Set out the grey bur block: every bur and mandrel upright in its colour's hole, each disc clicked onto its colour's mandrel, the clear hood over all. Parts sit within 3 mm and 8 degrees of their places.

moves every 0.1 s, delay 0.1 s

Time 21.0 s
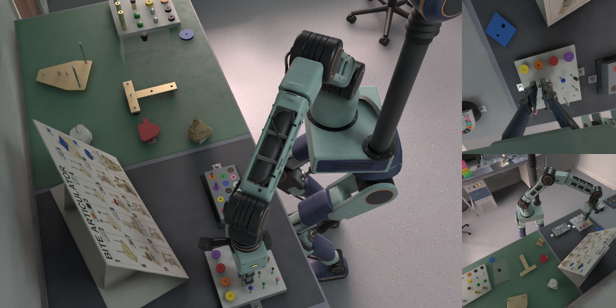C554 R507770366500600499468501595012e542676443

hold
hold
hold
hold
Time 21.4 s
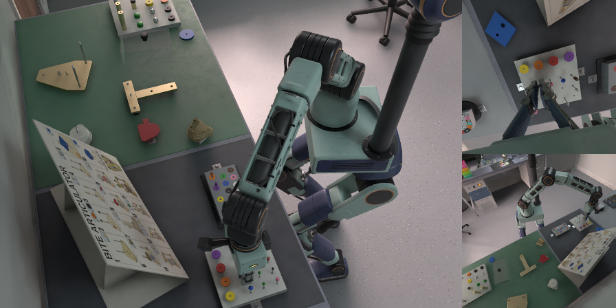C554 R507770366501600499468501595006e542677443

R500498500
R500492500
R500484500
R500473500
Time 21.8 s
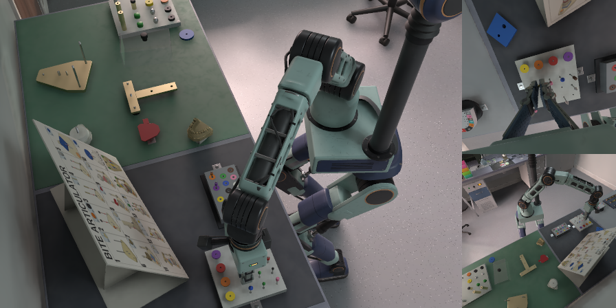C554 R507766366501600499468501595006e543676444

R499466502
R496467515
R492474528
R489485540
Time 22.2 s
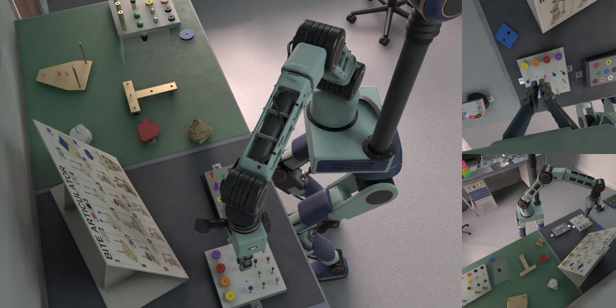C554 R505753372500600499468501595006e544671450

R487495546
R487500549501500500500
R487500549
R487500549
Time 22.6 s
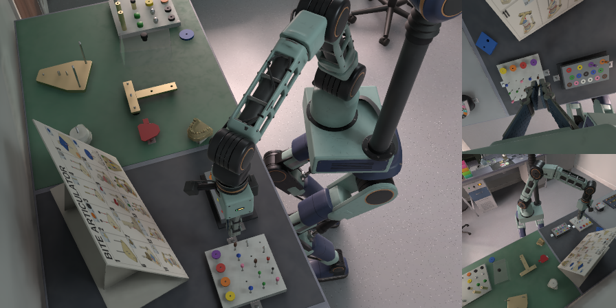C554 R499751393500600499468501595006e547663464

R487500548
R487500548
R488501545
R491509536
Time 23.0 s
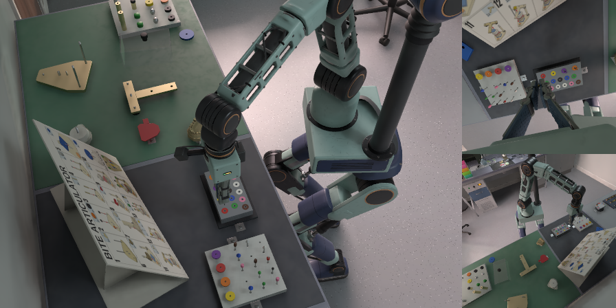C554 R493752413500600499468501595006e551658475

R494517524
R497518512
R499515504
R500508500
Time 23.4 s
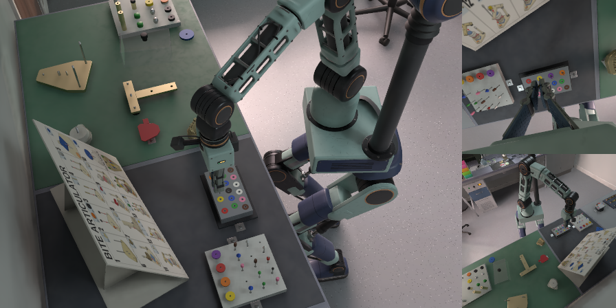C554 R491759420500600499468501595006e550658477

hold
hold
R501505499
R501510499
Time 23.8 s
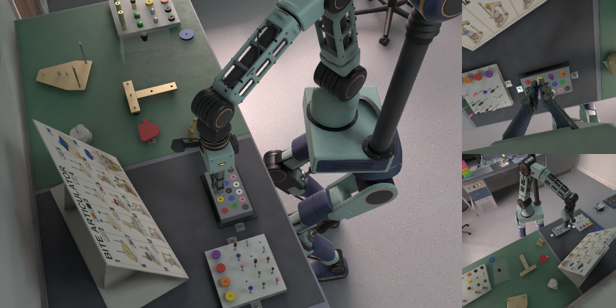C554 R491760420500600500468501595006e550658476

R501511500
R500509500
R500510500
R500511500
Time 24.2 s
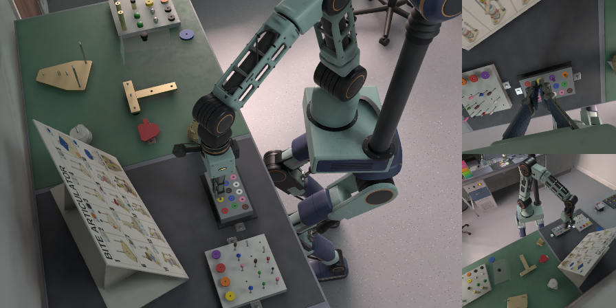C554 R491765420500600500468500595006e549658475

R500509500
R500507500
R500504500
hold
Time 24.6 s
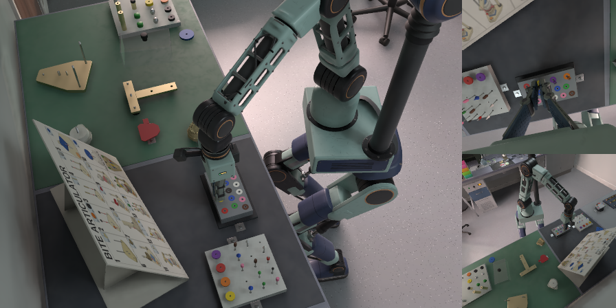C554 R491768420500600500468500595006e548659475

hold
R500500500500499501510
R500500500500499500506
R500500500500500500500
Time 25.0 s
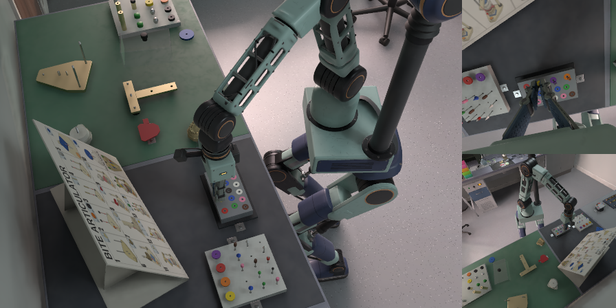C554 R491768420500600500467500594012e548659475

hold
R500498500
R500489500
R501479498
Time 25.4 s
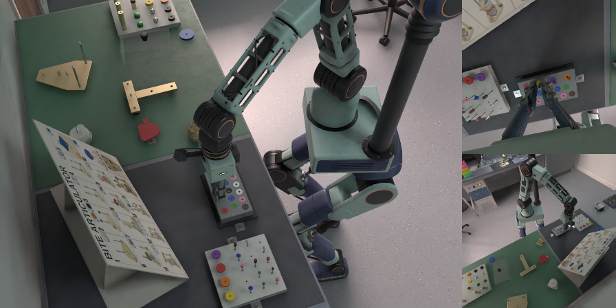C554 R491766420500600500468500595012e548659475

R507476488
R515480477
R522489465
R526498459
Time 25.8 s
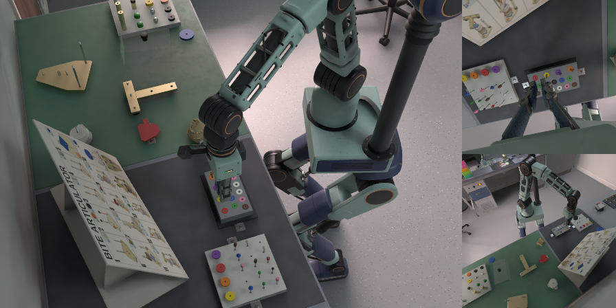C554 R497758411499600499468500595012e551658474

R529503455
R529503455
R529502455
R528503456499500499500
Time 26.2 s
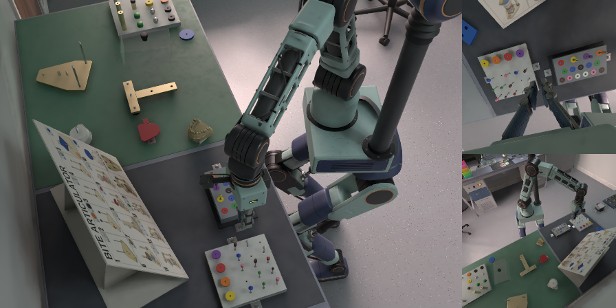C554 R511759392500600500468500595012e550661465

R525505461
R520508469
R512511481
R505512492
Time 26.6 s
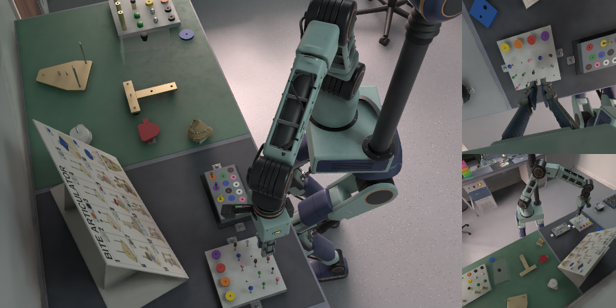C554 R520762378500600500468500595012e550665456

R501509498
R500503500
hold
hold
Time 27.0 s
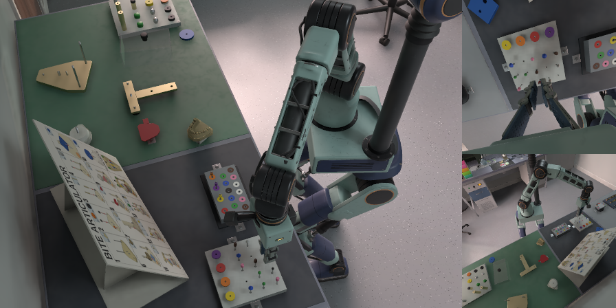C554 R520764378500600499468501595012e549666456

hold
R500505500
R499509500
R499511500
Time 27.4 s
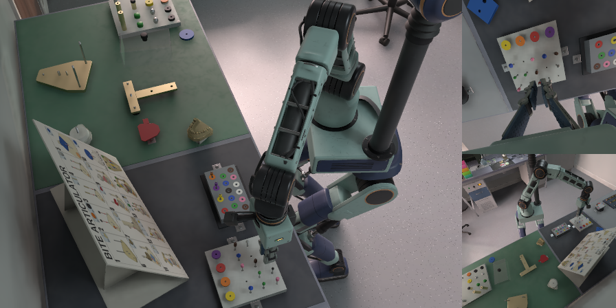C554 R520766378501600499468501595012e549666455

R500511501e502502495
R500508500
R501504500
hold
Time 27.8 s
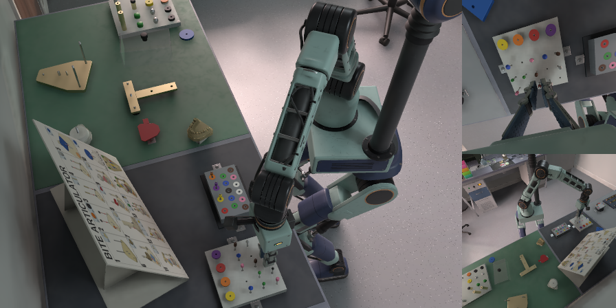C554 R520770378501600499468501595012e550667454

hold
R500499499500500501488
hold
R500500500500500500500
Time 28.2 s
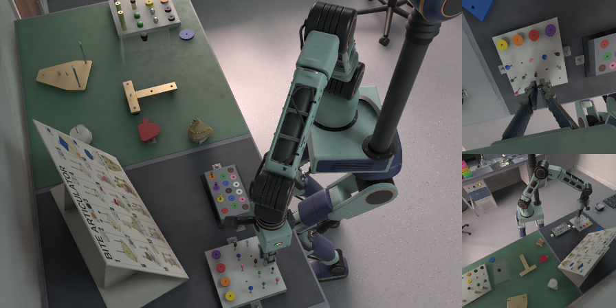C554 R520770378500600499468500595007e550667454

hold
hold
hold
R500498500
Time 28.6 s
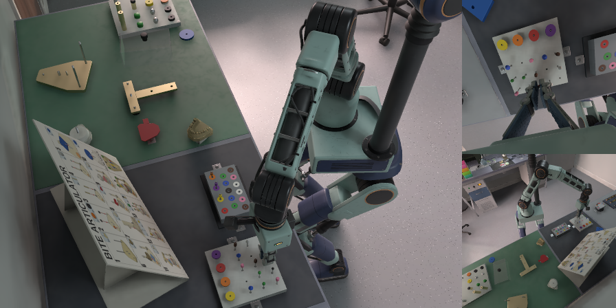C554 R520770378500600499468501595006e550667454

R500491500
R500481500
R500468501
R497461504
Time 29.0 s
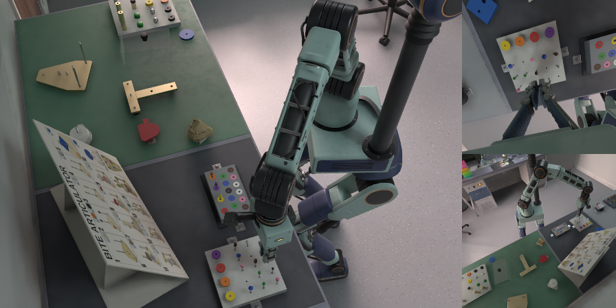C554 R520761378500600499468501595006e551665456

R487467517
R476480532
R469491542
R468497544
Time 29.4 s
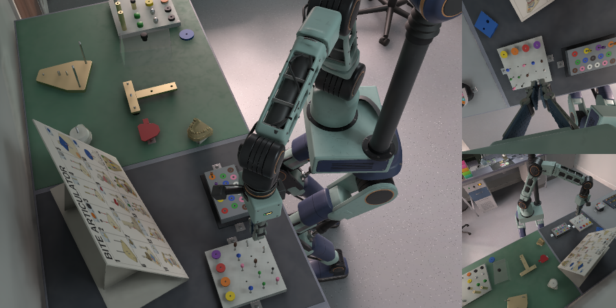C554 R511751390500600499468501595006e551661465

R468500545
R468502544
R474509536
R480515527
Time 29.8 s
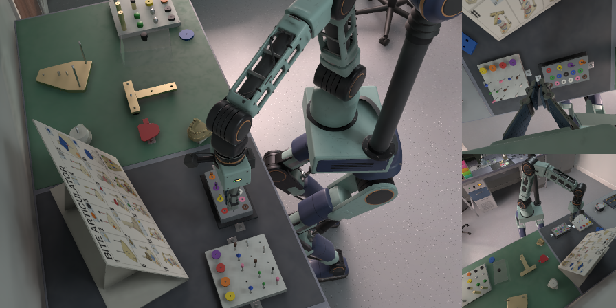C554 R497753408500600499468501595006e550659473

R490518514
R497517505
R500510500
hold
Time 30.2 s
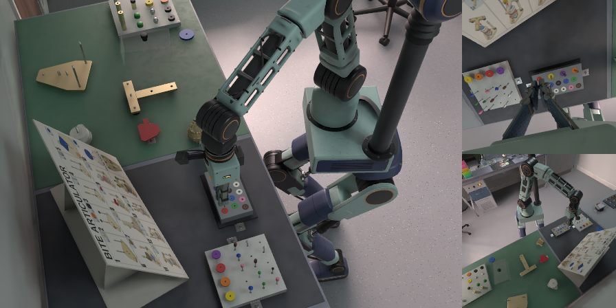C554 R494760411500600499468501595006e549659473

hold
R500504500
R499509500
R499510500
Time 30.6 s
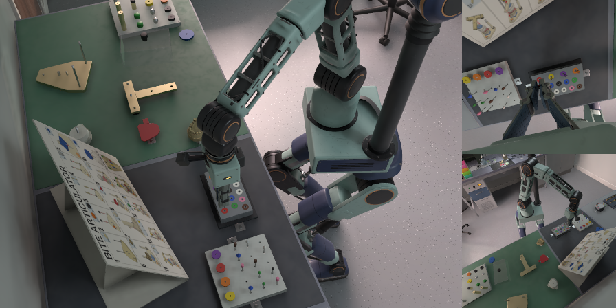C554 R494761411500600499468501595006e548659472

R500510500
R501511500
R500511500
R500509500
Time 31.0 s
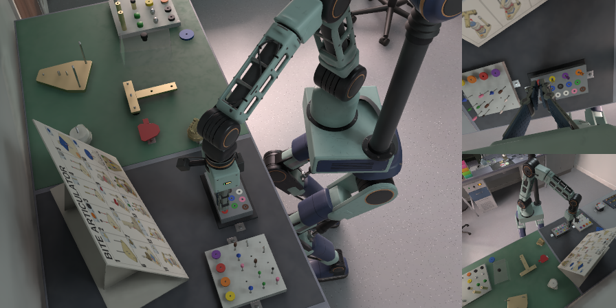C554 R494766411500600499468501595006e547660471

R500507500
hold
R500501500
hold
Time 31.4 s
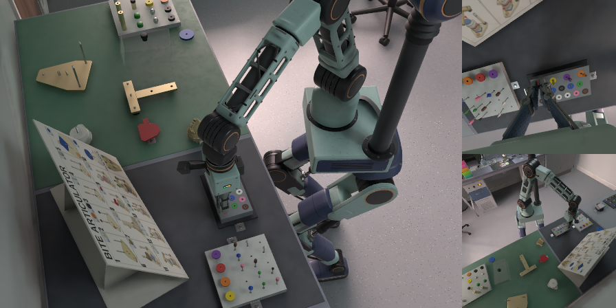C554 R494768411500600499468501595006e547660471

hold
R500500500500500500510
R500500500500500500506
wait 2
R500494500
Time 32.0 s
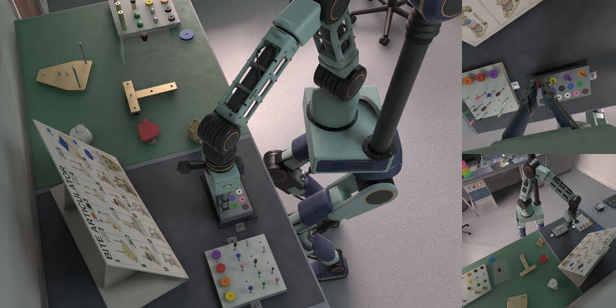C554 R494768411500600499468501595012e547660471

R500484500
R502477493
R504477481
R507485467
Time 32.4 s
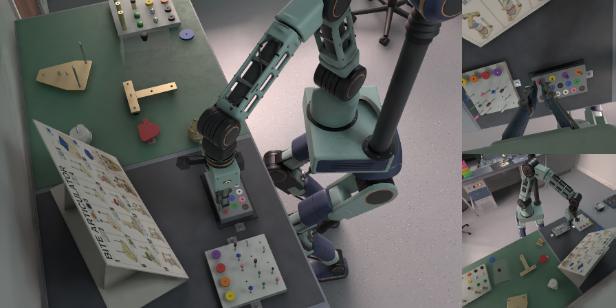C554 R494761409500600499468501595012e548660471

R510497457
R510505456
R509509460
R507511471
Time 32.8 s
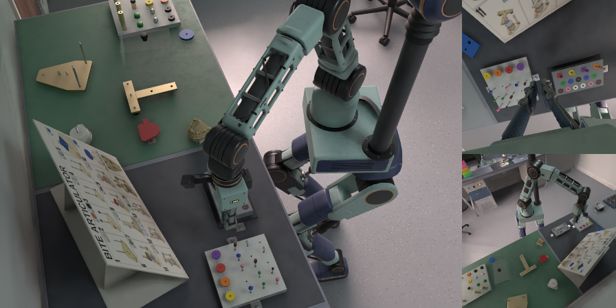C554 R499759392500600500468500595012e545665461

R504513486
R501511496
hold
R500501500
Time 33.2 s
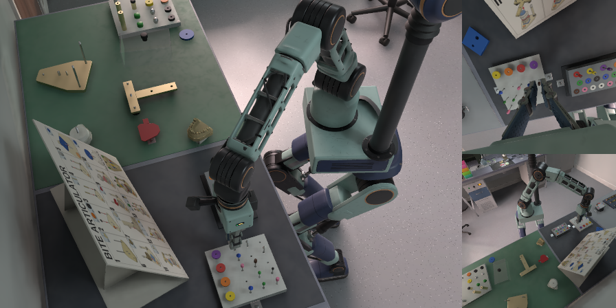C554 R501764386500600500468500595012e544667458

R500500500500500500500
hold
R500501500
R500504500
R500506500
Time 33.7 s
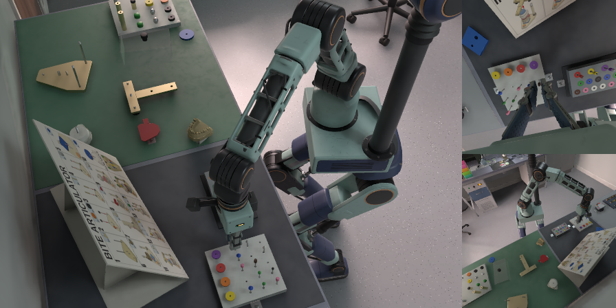C554 R501765386500600500468500595012e543667457

R500507499
R500505500
R500504500
hold
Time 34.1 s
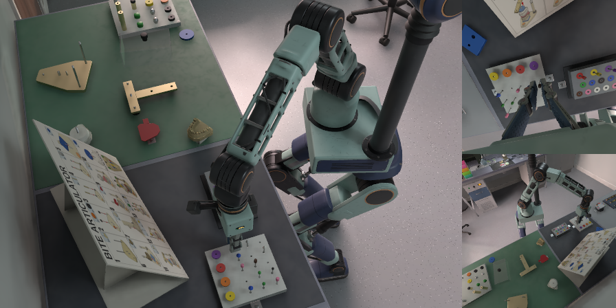C554 R501767386500600500468500595012e543667457

hold
R500500500500500500488
hold
hold
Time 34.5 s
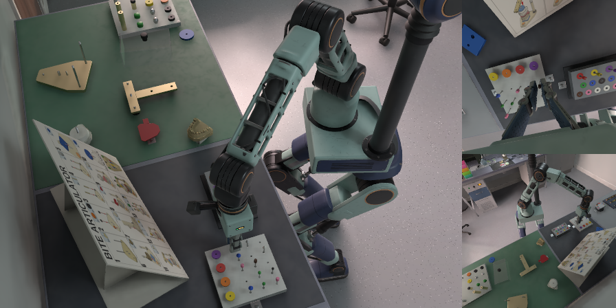C554 R501768386500600500468500595007e543668457

hold
hold
hold
R500499500
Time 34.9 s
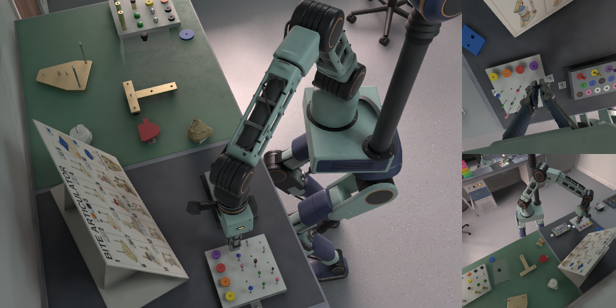C554 R501768386500600500468500595006e543668457

R500492500
R500483500
R500473500
R500466503
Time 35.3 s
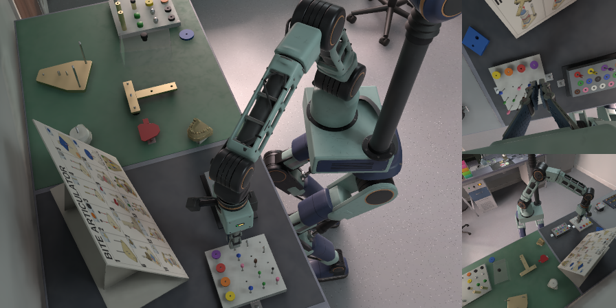C554 R501761386500600500468500595006e544666458

R500467516
R499474530
R499485542
R499495549
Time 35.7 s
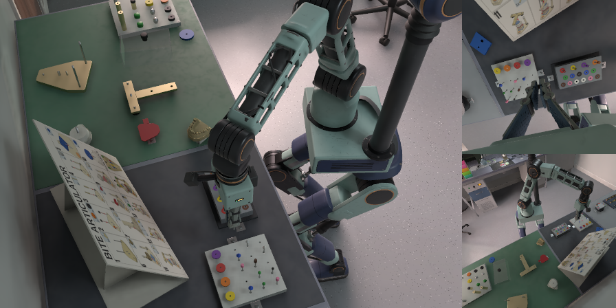C554 R500749397500600499468501595006e549660468

R499500550
R498500549
R498500550
R499500550
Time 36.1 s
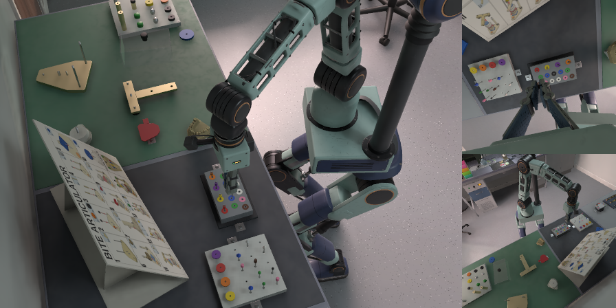C554 R498750420500600499468501595006e557655482

R499500550
R499502546
R499510537
R499517525
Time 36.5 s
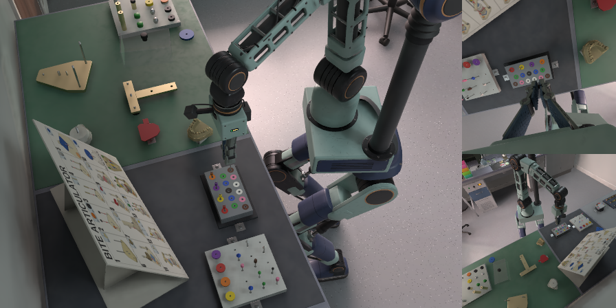C554 R497751439500600499468501595006e564653490

R499518512
R500514504500500500500
R501508501
R500502499
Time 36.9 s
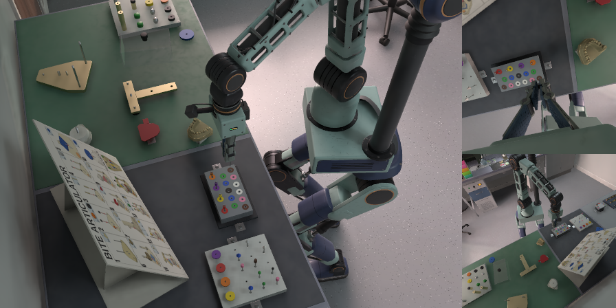C554 R497758443500600499468501595006e563653490

R500500499
hold
R500501500
R500505500
R501508499
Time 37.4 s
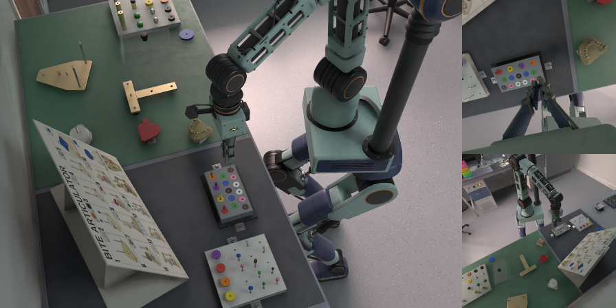C554 R497758442500600499468501595006e563653490

R501510499
R500510500
R500510500
R500510500
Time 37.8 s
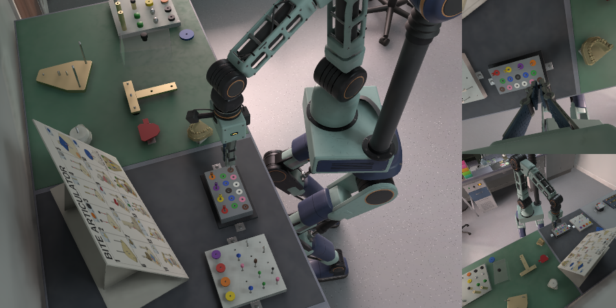C554 R497762442500600499468501595006e561654489

R500510500
R500508500
hold
hold
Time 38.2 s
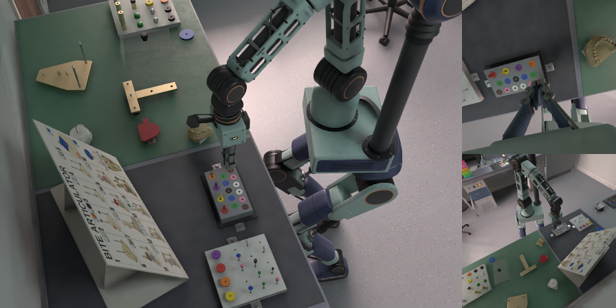C554 R497766442500600499468501595006e560654488

hold
R500500500500500500510
R500500500500500500506
hold
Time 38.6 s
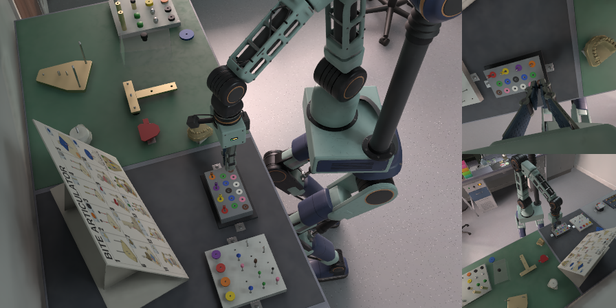C554 R497766442500600499468501595012e560654488

hold
R500494500
R500483500
R501478490
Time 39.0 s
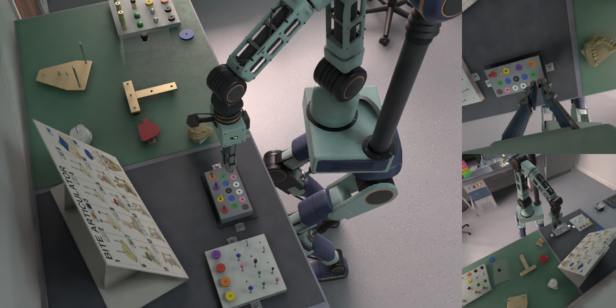C554 R497763442500600499468501595012e561654489

R504483473
R507492457
R508499450
R508502448
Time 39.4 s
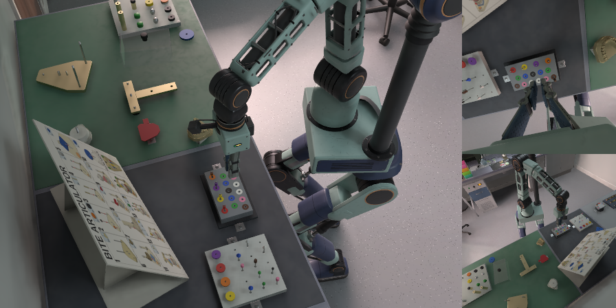C554 R500758426500600500468500595012e558655484

R509502446500500500500
R509502445e487509470
R509502446
R508504450
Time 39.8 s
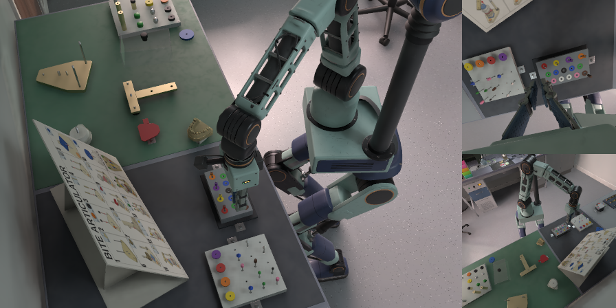C554 R505759403500600500468500595012e552659470

R507506456
R505510469
R503513485
R501511495
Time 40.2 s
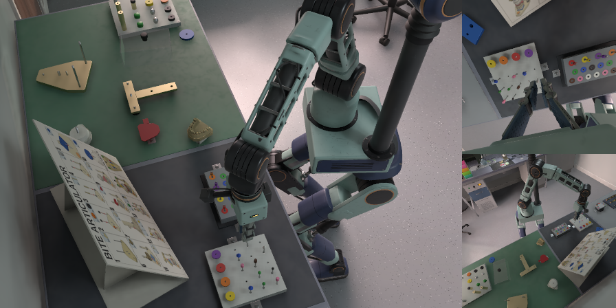C554 R508763389500600500468500595012e548664461

R500506499
hold
hold
hold
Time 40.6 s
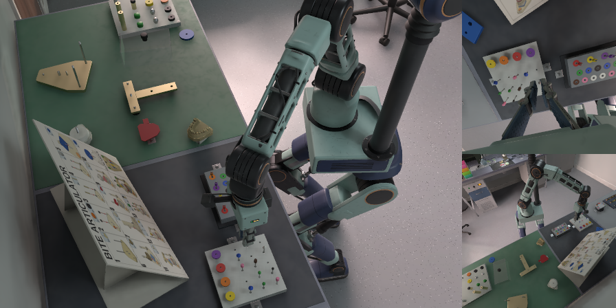C554 R508764388500600500468500595012e548664461

R499504500
R499509500
R499512500
R499511501
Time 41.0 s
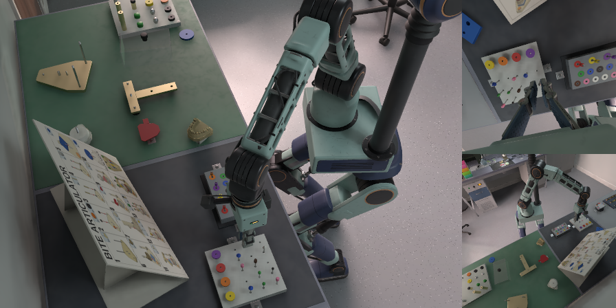C554 R508767388500600500468500595012e547664460

R500508501
R500504500
hold
hold
